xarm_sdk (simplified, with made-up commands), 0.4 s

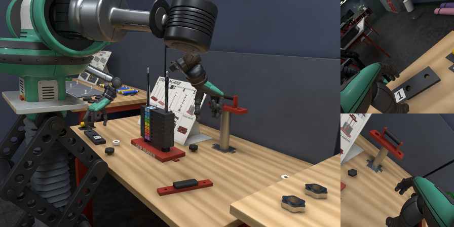R 460 -224 220, 0 -2 -100, 100 -1 0, 65, tips 15 7 124, 24 87 126, 6 86 125, -10 40 66, -21 39 59. L 277 345 72, 0 1 -100, 100 -8 0, 66, tips 15 -7 125, 23 -88 125, 7 -87 125, -10 -40 66, -21 -39 60. Base. Camera -227 -940 483, 57 78 -25, 81 -59 2
right.set_servo_cartesian([460.2, -224.4, 219.8, -179.9, 0.9, 89.7])
right.set_gripper_position(572)
right.move_thumb(14.7, 7.0, 124.4)
right.move_index(23.6, 86.7, 125.7)
right.move_middle(5.7, 86.3, 125.0)
right.move_ring(-10.0, 40.4, 65.9)
right.move_little(-21.0, 39.3, 59.3)
left.set_servo_cartesian([276.8, 344.6, 72.1, -180.0, -0.4, 85.5])
left.set_gripper_position(581)
left.move_thumb(15.2, -6.8, 124.5)
left.move_index(23.2, -87.6, 125.3)
left.move_middle(6.7, -87.1, 125.5)
left.move_ring(-9.7, -40.2, 66.3)
left.move_little(-21.1, -38.8, 59.9)
base.move(0.0, 0.0, 0.0)

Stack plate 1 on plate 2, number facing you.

right.set_servo_cartesian([460.1, -224.3, 219.9, -179.9, 0.9, 89.7])
right.set_gripper_position(570)
right.move_thumb(14.5, 6.3, 124.3)
right.move_index(23.6, 86.6, 125.7)
right.move_middle(5.7, 86.1, 125.0)
right.move_ring(-10.1, 40.4, 66.0)
right.move_little(-21.4, 39.3, 58.5)
left.set_servo_cartesian([269.7, 348.2, 48.6, -180.0, -0.5, 85.1])
left.set_gripper_position(512)
left.move_thumb(15.2, -10.8, 124.5)
left.move_index(23.2, -82.5, 125.3)
left.move_middle(6.7, -82.1, 125.5)
left.move_ring(-9.8, -40.1, 65.6)
left.move_little(-20.8, -38.7, 60.0)
base.move(0.0, 0.1, 0.0)
